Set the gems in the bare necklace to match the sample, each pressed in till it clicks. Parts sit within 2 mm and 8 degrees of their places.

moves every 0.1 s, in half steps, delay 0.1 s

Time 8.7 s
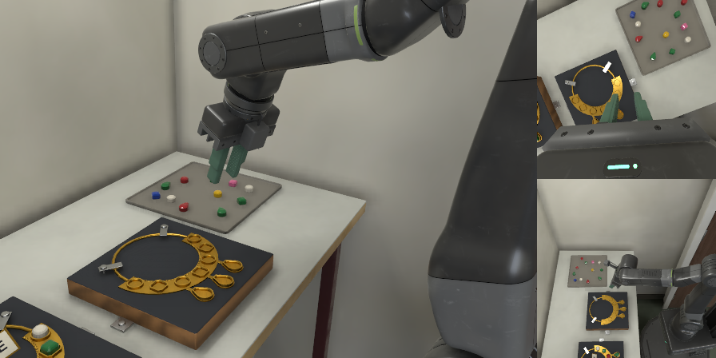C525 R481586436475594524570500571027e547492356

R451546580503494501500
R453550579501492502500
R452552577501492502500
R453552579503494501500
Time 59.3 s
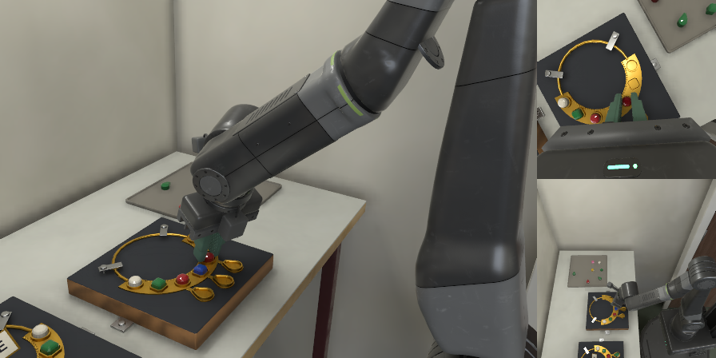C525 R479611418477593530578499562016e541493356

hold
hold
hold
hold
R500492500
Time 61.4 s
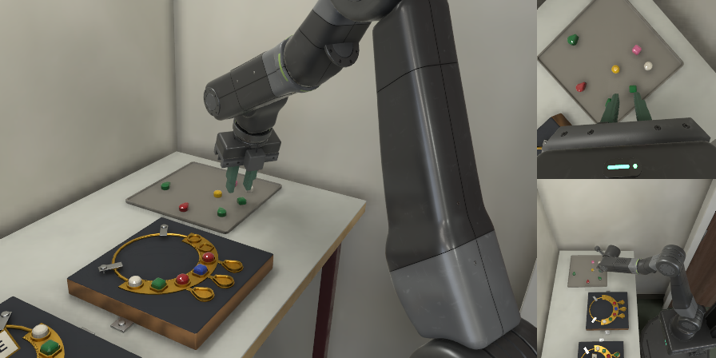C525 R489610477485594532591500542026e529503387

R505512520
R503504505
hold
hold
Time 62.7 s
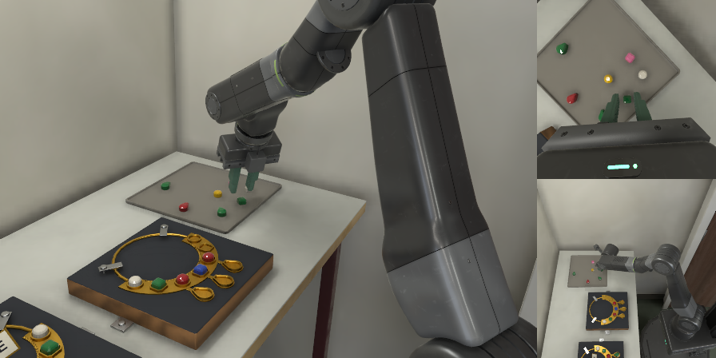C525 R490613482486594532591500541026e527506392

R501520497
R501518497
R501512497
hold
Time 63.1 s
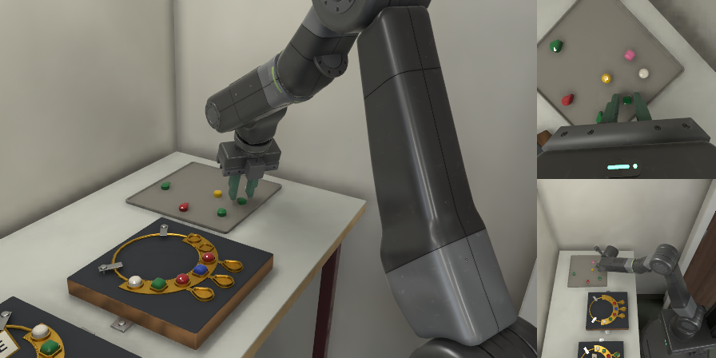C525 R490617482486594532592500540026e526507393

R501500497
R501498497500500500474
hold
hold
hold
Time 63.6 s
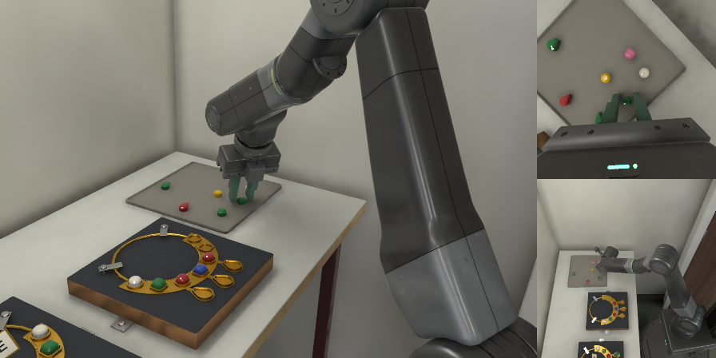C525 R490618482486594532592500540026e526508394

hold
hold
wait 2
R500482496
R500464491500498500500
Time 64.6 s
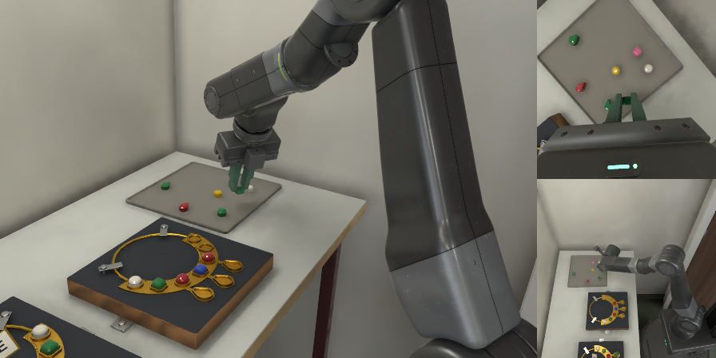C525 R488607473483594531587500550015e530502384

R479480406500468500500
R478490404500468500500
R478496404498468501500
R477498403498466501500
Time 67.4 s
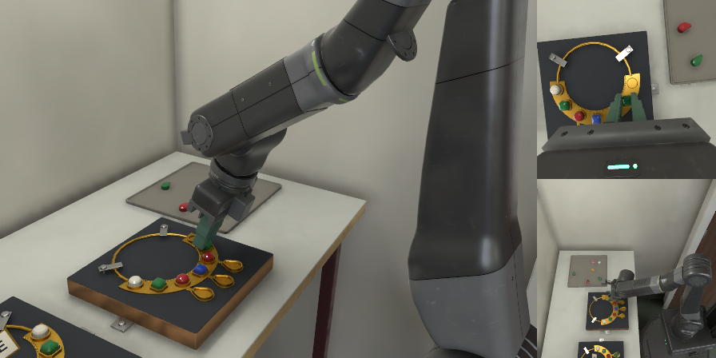C525 R477611426468593518547500588015e538494362

R500530500
hold
hold
R502512499
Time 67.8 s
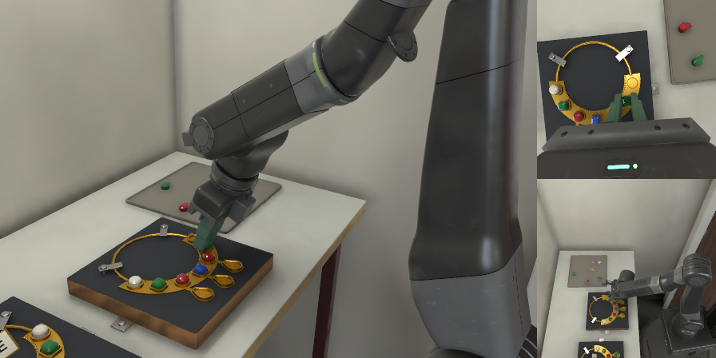C525 R477611426467593518547500588015e538494362

R502498499
R502494499
hold
hold
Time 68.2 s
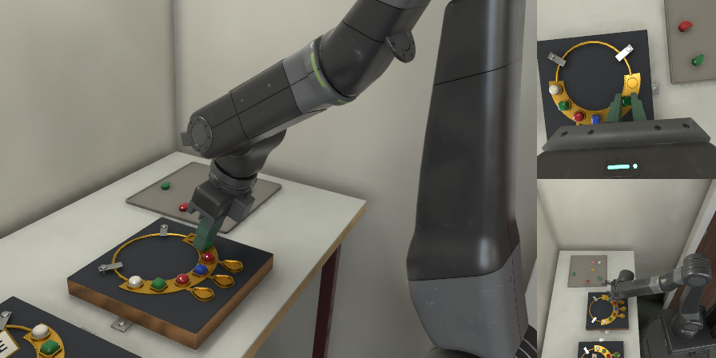C525 R477611426469593517547500588015e538494362

R502496499
R502498499500500500510
R502498499500500500506
hold
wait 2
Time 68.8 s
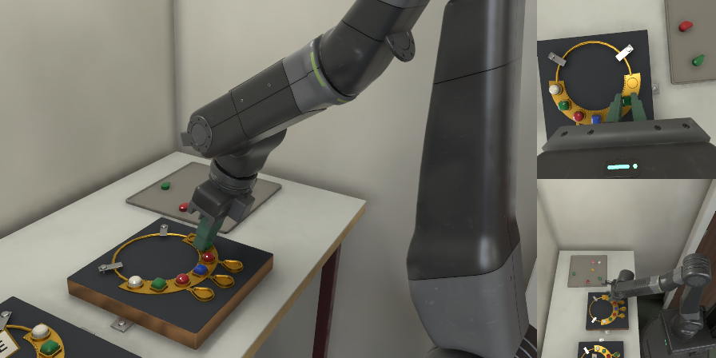C525 R477611426468593517547500588015e538494362

hold
hold
R499492498
R501482502
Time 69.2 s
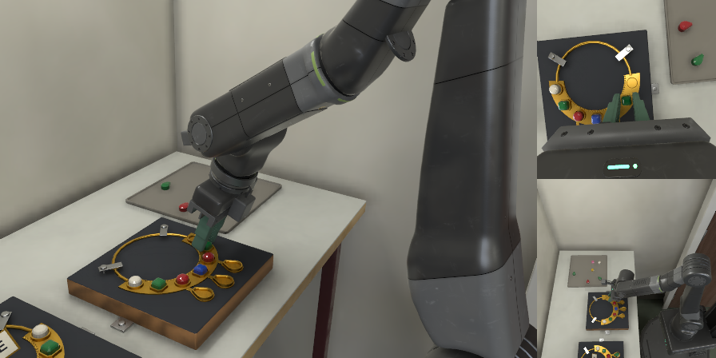C525 R477610426469594517547500588021e538494362

R504478514500504500500
R509478533500506500505
R515482566500510500500
R522486596500516500500
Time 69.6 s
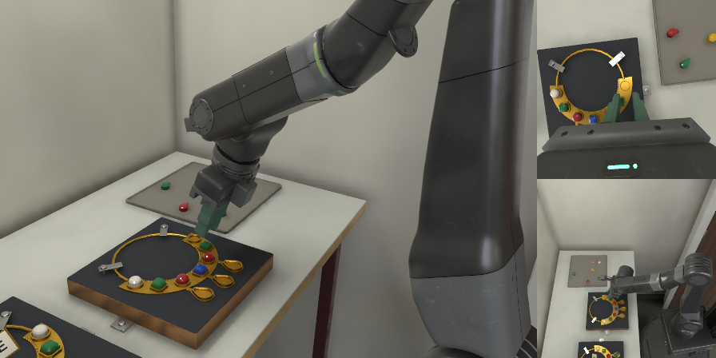C525 R479606434469594518551500586021e539494364

R527490615501520502500
R531496624501522502500
R531502629502522499500
R530506627502522499500
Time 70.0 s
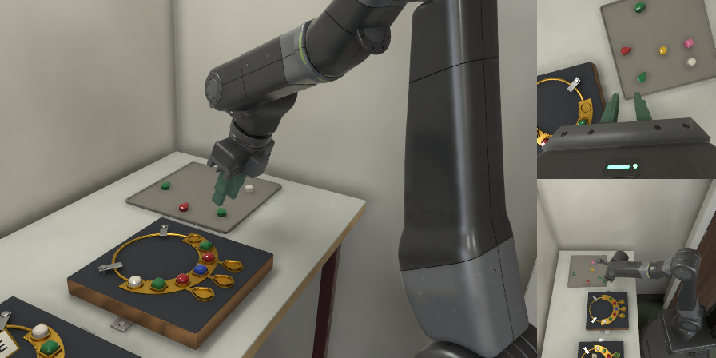C525 R484605457471593522562501578026e535497374

R530514627503522501500
R531522624503522501500
R527526611503520501500
R521526589502516499500
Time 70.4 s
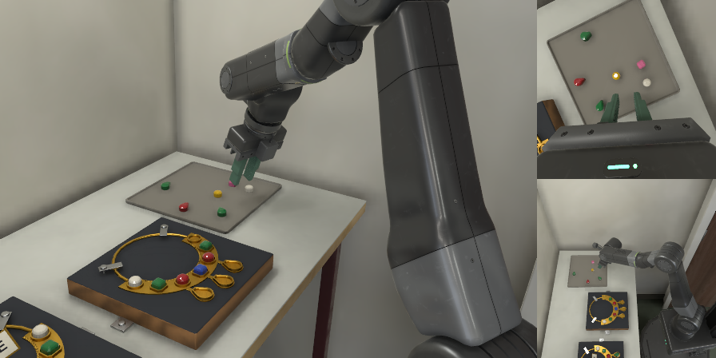C525 R490609485475593527574500567026e531505392

R514520555502510499500
R507512525
R502504508503502501500
R500500500
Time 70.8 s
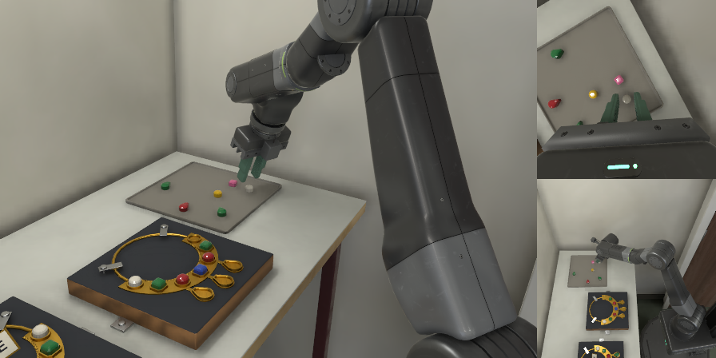C525 R493613496477593529578500563026e529511402

hold
hold
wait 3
R500496496
hold
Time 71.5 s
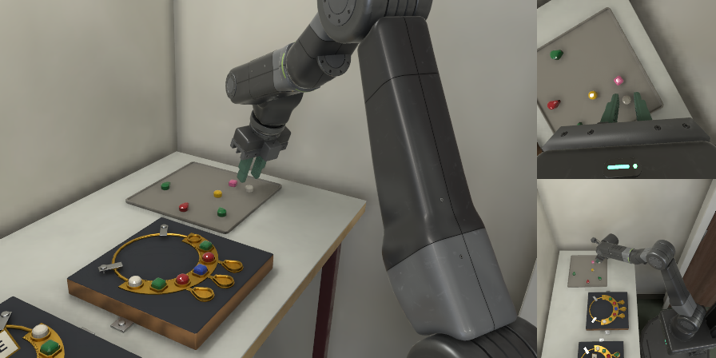C525 R493613496477593529578500562026e529511402

hold
hold
R501508497
R501518497
R501520497
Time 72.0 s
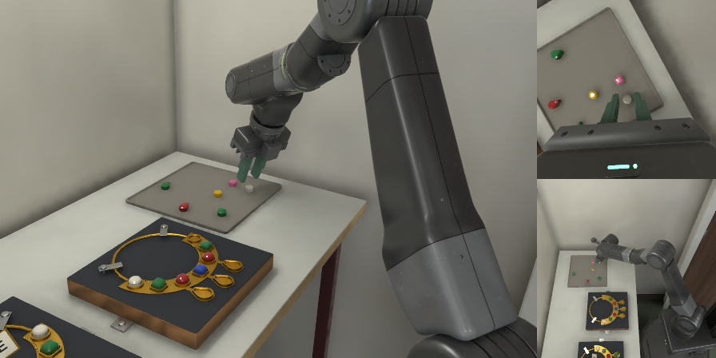C525 R493613496477593529578500562026e529511402

R501516497
R501510497
hold
hold
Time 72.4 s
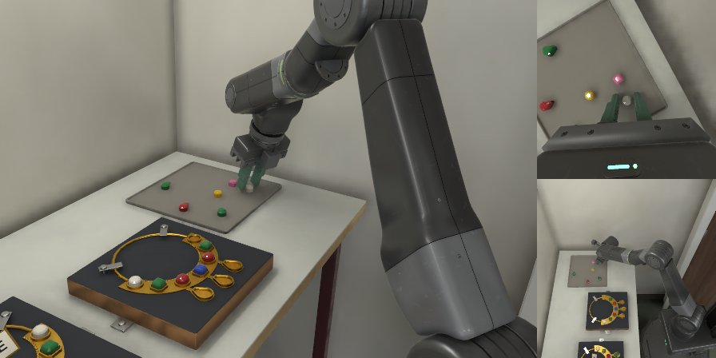C525 R493618496477593529578500562026e528513404

R501498497500500500474
hold
hold
hold
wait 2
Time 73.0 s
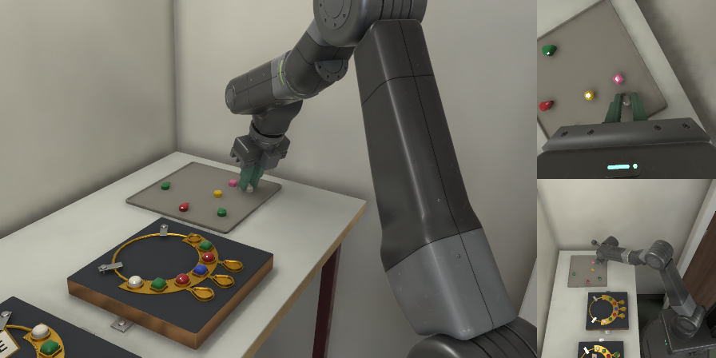C525 R493618496477593529578500562016e528513404

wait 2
R500480496
R498464492
R494454477
R487456458
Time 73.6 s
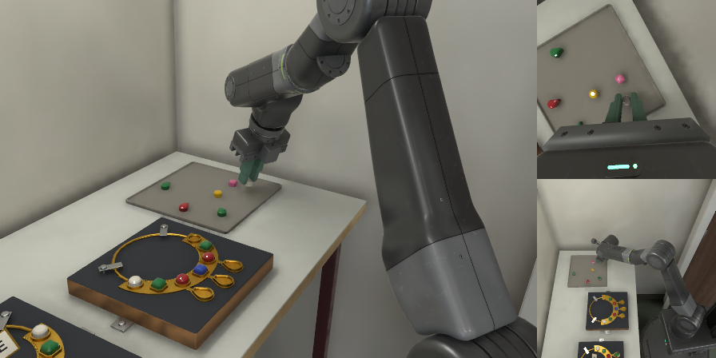C525 R492613495477593529578500562016e528511402

R480460437
R474468420
R472480410
R471490408498502501500
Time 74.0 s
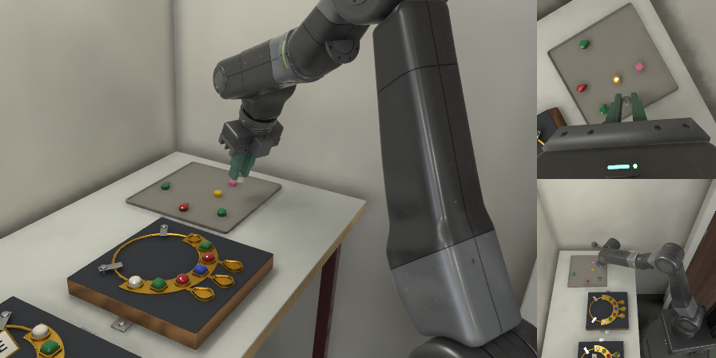C525 R487605480477593529578500562016e530505390

R471496408
R471498408500500500500
R469498409
R469498409
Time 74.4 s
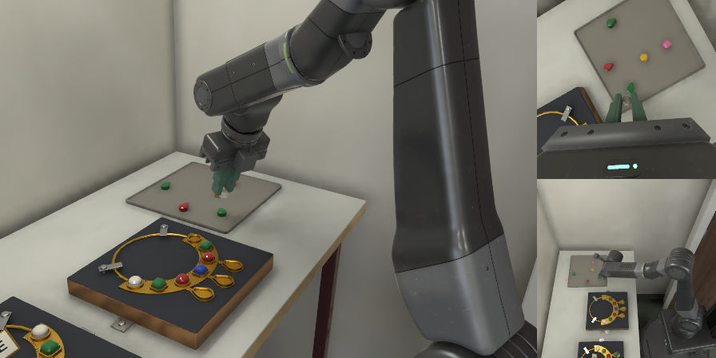C525 R481605460477593529579500562016e532499377

R471500408
R472502411
R475508421498502501500
R480514437
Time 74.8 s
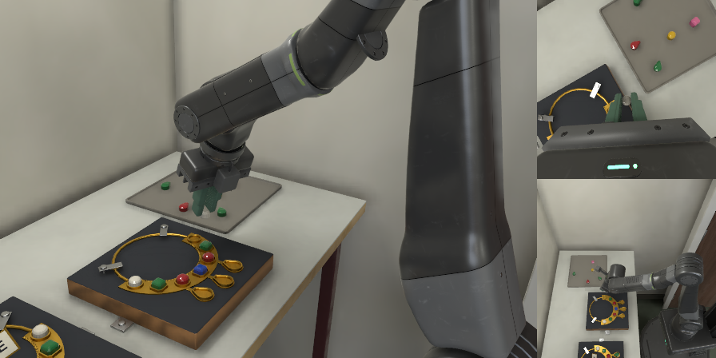C525 R474605441478593529579500561016e534496367

R486516460500500500500
R494512478
R498506492
R501502497
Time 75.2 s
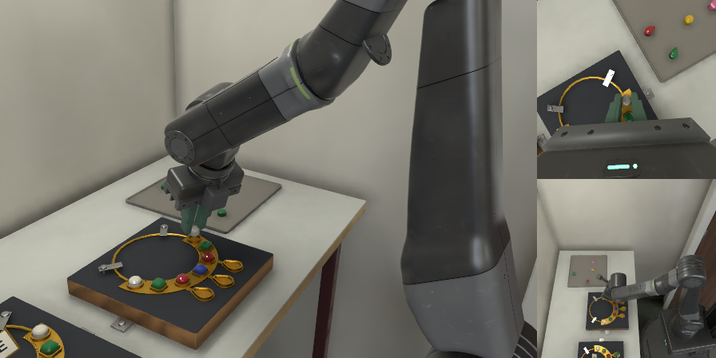C525 R472608433478593529579500561016e533495363

hold
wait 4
R501500502
hold
hold
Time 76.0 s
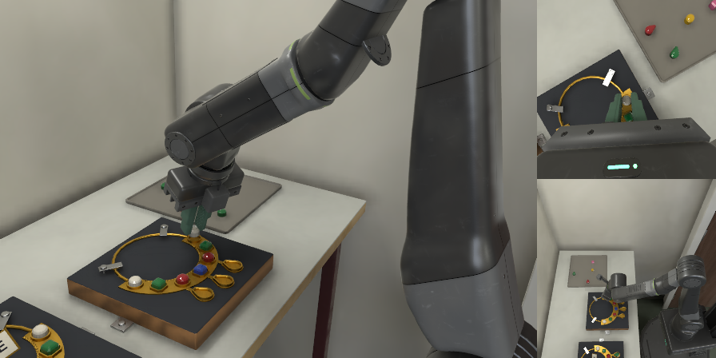C525 R472609433478593529579500561016e533495364

hold
R502502499
R502506499
R500510500
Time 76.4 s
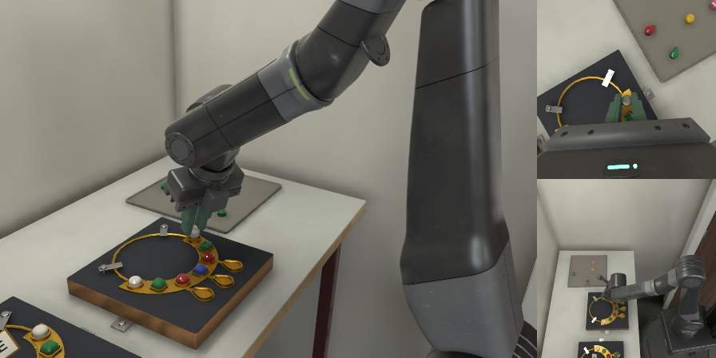C525 R472609434478593529579500561016e533496364

R500510500
R500514500
R501522502
R501526502
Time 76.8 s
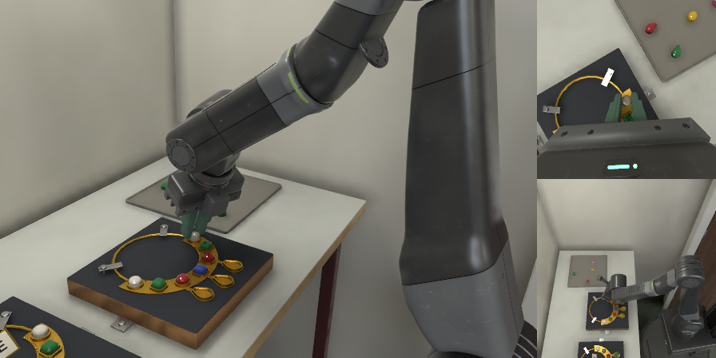C525 R472611433477593530579500561016e532496365

R501532502
hold
R501530502
hold
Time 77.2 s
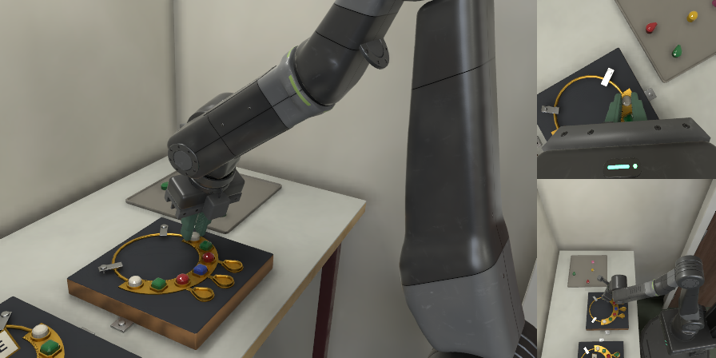C525 R472611433477592530579500561016e531496365

hold
R501512502
R501498502
R501494502
hold
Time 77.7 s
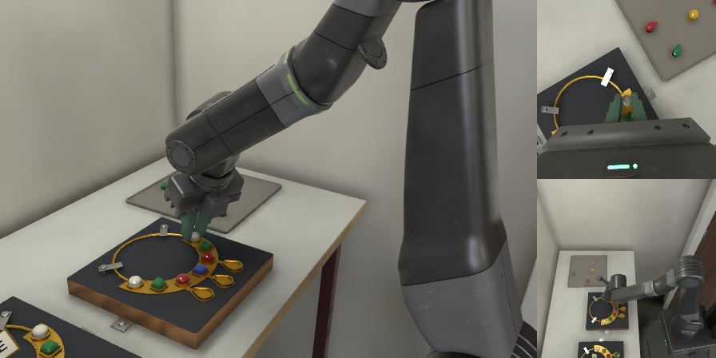C525 R472611433478593529579500561016e532496364

hold
R501496502
R501498502501500502510
R501498502501500502507
hold
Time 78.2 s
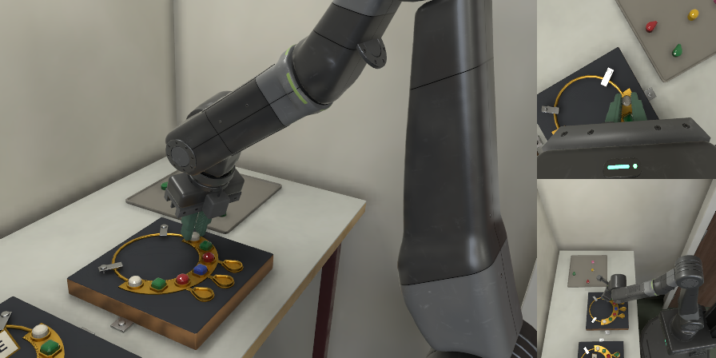C525 R472611433477593529579500561016e532496365

hold
hold
hold
R501498497
R501490497
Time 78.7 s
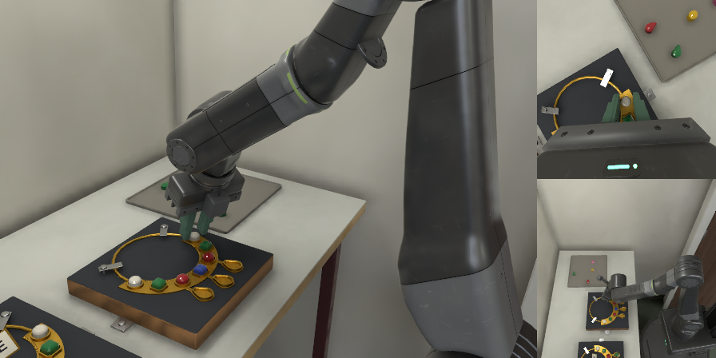C525 R472611434477593529579500561023e532496365

R500482500
R496478511500498500500
R491478524500494500512
R482482548500490500500
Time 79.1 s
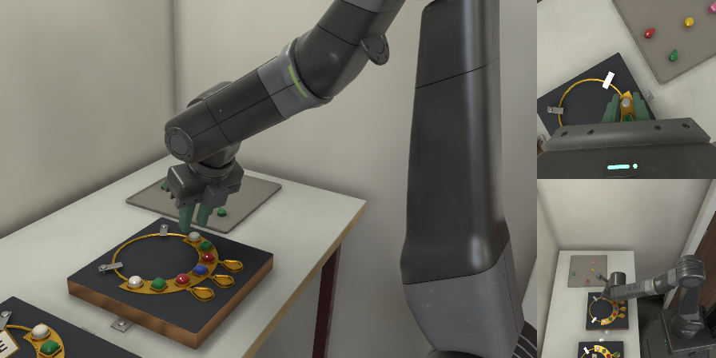C525 R471607435477593529579500562023e533496364

R475486569500486500500
R468492583499482498500
R465494591500480500500
R464496594500480500500
